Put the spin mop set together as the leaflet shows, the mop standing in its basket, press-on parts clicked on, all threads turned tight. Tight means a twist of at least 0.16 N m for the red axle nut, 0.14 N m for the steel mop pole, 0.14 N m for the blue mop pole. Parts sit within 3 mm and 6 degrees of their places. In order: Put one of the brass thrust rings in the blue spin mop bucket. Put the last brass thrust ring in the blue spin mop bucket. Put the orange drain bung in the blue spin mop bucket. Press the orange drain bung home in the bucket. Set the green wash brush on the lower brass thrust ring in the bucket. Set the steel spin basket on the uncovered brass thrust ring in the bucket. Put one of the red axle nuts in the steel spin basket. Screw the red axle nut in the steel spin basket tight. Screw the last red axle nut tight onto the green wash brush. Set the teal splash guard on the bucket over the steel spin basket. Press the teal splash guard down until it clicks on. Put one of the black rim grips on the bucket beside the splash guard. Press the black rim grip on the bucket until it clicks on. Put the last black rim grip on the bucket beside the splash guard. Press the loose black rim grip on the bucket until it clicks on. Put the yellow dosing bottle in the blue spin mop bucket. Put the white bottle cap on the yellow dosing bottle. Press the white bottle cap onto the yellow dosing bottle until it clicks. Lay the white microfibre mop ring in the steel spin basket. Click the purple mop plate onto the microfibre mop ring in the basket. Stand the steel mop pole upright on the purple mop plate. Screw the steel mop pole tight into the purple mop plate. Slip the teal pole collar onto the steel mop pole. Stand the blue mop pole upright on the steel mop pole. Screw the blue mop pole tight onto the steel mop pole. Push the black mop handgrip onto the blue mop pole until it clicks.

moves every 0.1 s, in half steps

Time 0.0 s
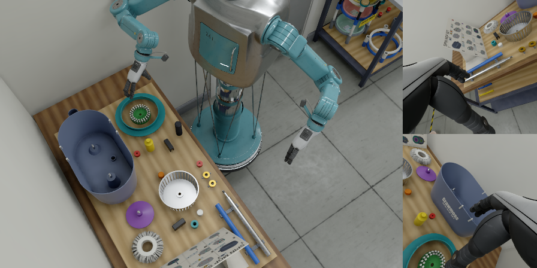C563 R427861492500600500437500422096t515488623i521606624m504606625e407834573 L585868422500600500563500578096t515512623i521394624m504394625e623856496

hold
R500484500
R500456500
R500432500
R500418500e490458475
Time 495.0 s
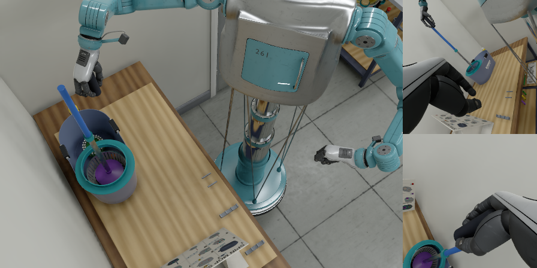C563 R412751418502600496453498412023t515524624i521562625m504563625e427746501 L594825391468594509591534477002t515466624i516441625m506456574e669786437

R404420494497480501500t502518496i499487496m501496499
R409426494499482502500
R424446497499484502500
R444470498499488502500
R469488500
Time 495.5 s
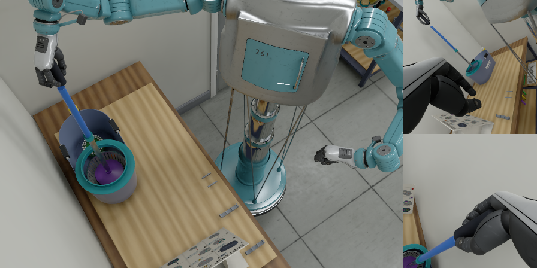C563 R393737417503600495467497406023t516525625i521562626m504563626e427739484 L594825391468594509591534477002t515466624i516441625m506456574e669786437

R488496500501498503500
Rt501514496i499489496m500496498
R500500500t501512498i499490497m500497499
R501504498
R500514496501500503500t501512497
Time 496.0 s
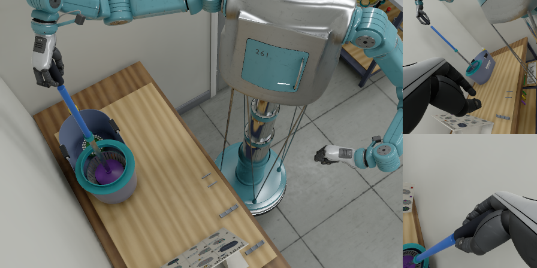C563 R392737416502600496467497406024t515524625i521562626m504563625e427739483 L594825391468594509591534477002t515466624i516441625m506456574e669786437

R500526493502500504500
R500528496
R501524498
R500524500
R500522500
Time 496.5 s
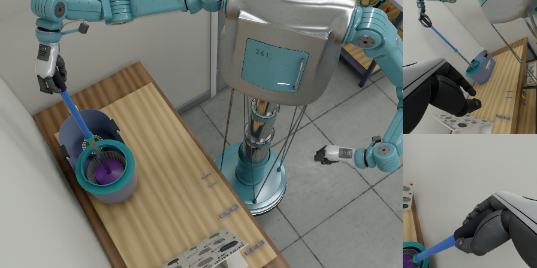C563 R392744416500600497467497406024t515524624i521562626m504563625e427742486 L594825391468594509591534477002t515466624i516441625m506456574e669786437

R500514500
Ri500490497
hold
hold
R502516501
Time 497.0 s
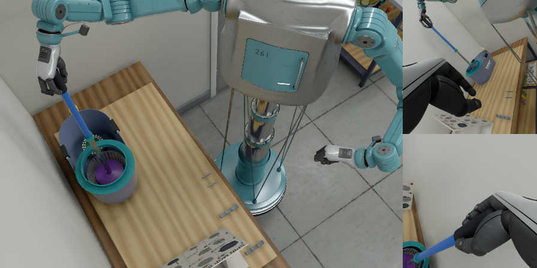C563 R392746415501600497467497406025t515523624i522563626m504564626e427743487 L594825391468594509591534477002t515466624i516441625m506456574e669786437

R500534500
R500544500
R499542502
R500540500
R500538500
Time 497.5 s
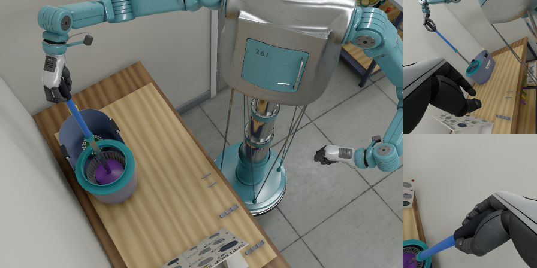C563 R392757416501600497467497406025t515523624i522563626m504564626e427747492 L594825391468594509591534477002t515466624i516441625m506456574e669786437

R500532500
R500528500
R500524500
R500528500t502514497
R498532499t502516496i499489496m500495498
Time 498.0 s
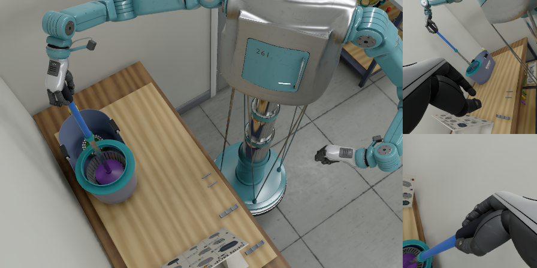C563 R393761416500600496467496406023t516523624i521560625m504564625e428749496 L595825391468594509591534477002t515466624i516441625m506456574e669786437

R497536498503500499500t502518496
R497536498t501519496m500494498
hold
Rt500519495
hold
R495534497504504498500
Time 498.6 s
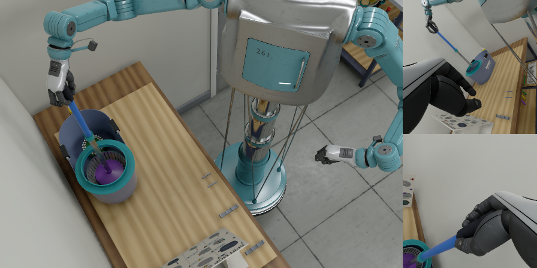C563 R393762416500600495467496406022t516523624i521559624m504563625e428749496 L595825391467594509591534477002t515466624i516441625m506456574e669786437

R495532497504528498500
R493532496504552498500
R493530496501566498500
R495530497501570498500
R495528497502570497500
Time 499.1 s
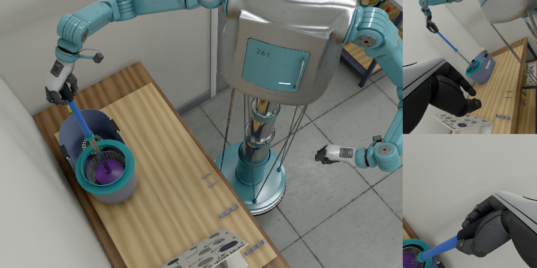C563 R392762416498600496429496429023t513523624i521558624m504563625e428749496 L595825391467594509591534477002t515466624i516441625m506456574e669786437

R495528497502568497500
R495526497503570499500
R495526497503566499500
R497526498501542498500
hold
